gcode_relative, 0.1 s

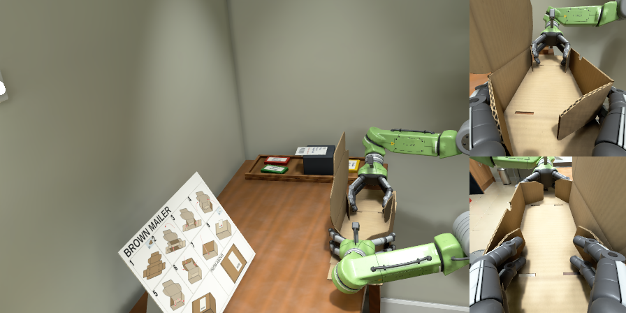R 542 -88 815, 2 83 -56, 100 -2 0, 80, tips 19 -47 147, 18 49 146, -18 46 146, -18 -46 146. L 546 98 808, 2 -98 -21, -100 -2 0, 126, tips 18 86 137, 18 -85 140, -18 -82 140, -18 86 138. Base. Camera 374 1415 1638, 34 -86 -38, -94 -32 -12

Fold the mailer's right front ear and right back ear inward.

T1 G91 G1 X0.7 Y4.4 Z-0.1 A0.0 B0.0 C0.0 S80.7
